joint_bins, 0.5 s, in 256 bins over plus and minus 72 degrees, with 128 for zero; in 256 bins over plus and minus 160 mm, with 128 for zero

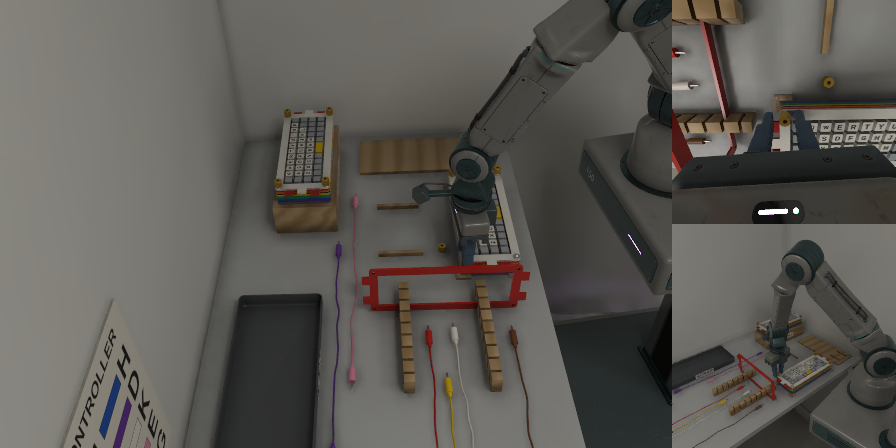R joints -35 38 -31 127 44 26 153, 451 58 60, 1 -1 -100, -7 -100 1, 26. Torso joints 553. Base. Camera 739 930 980, -4 -73 -68, -99 12 -7

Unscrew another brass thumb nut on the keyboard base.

132 127 133 128 122 126 118 13 128 128 128 128
